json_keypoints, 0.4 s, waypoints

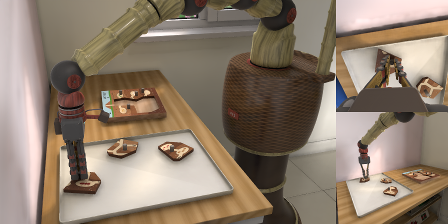R 850 96 41, 1 0 -100, -34 -94 -1, 12. Base. Camera 1025 872 594, -46 -77 -44, -86 51 1
{"arm": {"points": [848.6, 95.0, 161.3, 855.1, 110.6, 41.5, 844.1, 80.5, 41.2]}, "base": [0.0, 0.0, 0.000]}

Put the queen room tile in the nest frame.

{"arm": {"points": [848.6, 95.8, 191.3, 853.0, 104.9, 71.4, 846.2, 86.1, 71.3]}, "base": [0.3, 0.4, 0.000]}
